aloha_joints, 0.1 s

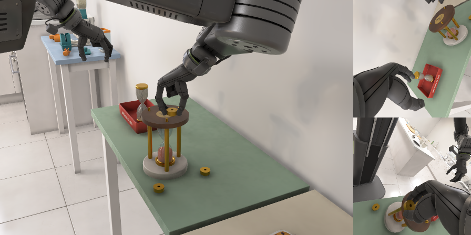R joints 70 53 -94 104 110 -58 -75, 405 -148 197, 0 0 -100, -39 92 0, 19, tips 12 22 104, 21 54 105, 4 54 105, -8 36 47, -18 35 43. L joints 67 69 -93 133 30 -55 36, 437 207 244, 20 24 -95, -77 64 0, 50, tips 13 -7 105, 20 -71 106, 5 -70 105, -8 -34 56, -18 -32 50. Torso joints 931. Base. Camera -127 -685 533, 65 63 -42, 70 -71 1
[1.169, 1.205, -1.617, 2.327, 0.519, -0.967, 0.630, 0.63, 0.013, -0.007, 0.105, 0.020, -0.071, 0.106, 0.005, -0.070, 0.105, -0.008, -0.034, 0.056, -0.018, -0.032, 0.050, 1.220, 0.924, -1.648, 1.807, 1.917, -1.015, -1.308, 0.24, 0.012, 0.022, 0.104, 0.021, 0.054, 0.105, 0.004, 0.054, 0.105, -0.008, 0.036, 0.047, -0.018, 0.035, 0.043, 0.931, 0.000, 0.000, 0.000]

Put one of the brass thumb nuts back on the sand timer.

[1.170, 1.206, -1.617, 2.328, 0.521, -0.967, 0.629, 0.63, 0.013, -0.008, 0.105, 0.020, -0.070, 0.105, 0.005, -0.070, 0.105, -0.008, -0.034, 0.056, -0.018, -0.032, 0.050, 1.246, 0.834, -1.648, 1.735, 1.961, -1.149, -1.468, 0.05, 0.014, 0.039, 0.099, 0.019, 0.046, 0.103, 0.004, 0.045, 0.102, -0.008, 0.036, 0.047, -0.018, 0.035, 0.043, 0.930, 0.000, 0.000, 0.000]
